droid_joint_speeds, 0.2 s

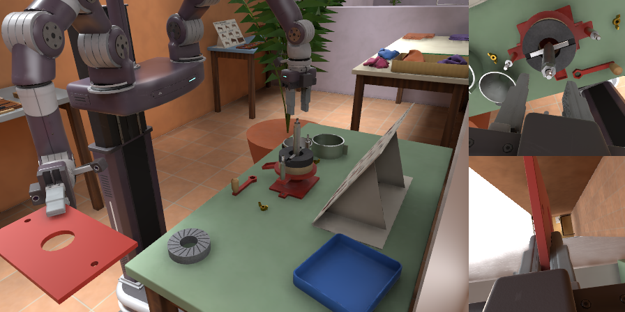R joints 77 31 76 72 -39 -90 90, 296 -585 279, 79 -61 0, 0 -1 -100, 12. L joints -9 40 11 90 0 38 -27, 502 114 272, 1 1 -100, -60 -80 -1, 42. Torso joints 849. Base. Camera 804 -874 622, -43 79 -44, 89 46 -4

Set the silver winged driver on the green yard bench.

[0.01, 0.01, 0.00, 0.00, -0.01, 0.00, 0.00, 1.00, -0.04, 0.08, 0.01, -0.06, -0.01, 0.00, 0.02, 0.55, 0.001, 0.000, 0.000, 0.00]
